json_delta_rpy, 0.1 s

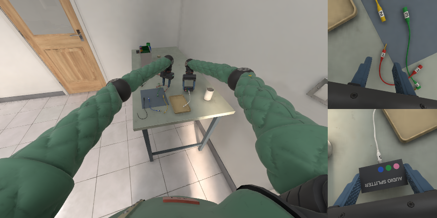R 935 -349 36, -57 9 -82, 16 99 0, 80. L 980 -150 59, -10 7 -99, 59 81 0, 42. Camera 149 -16 620, 69 -9 -72, -14 -99 0

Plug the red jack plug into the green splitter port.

{"right": {"position": {"x": 0.0, "y": -0.1, "z": 0.0}, "grip": 0.63}, "left": {"position": {"x": -2.6, "y": 2.3, "z": -7.9}, "rotation": {"roll": 0.1, "pitch": 0.0, "yaw": -1.0}, "grip": 0.28}}
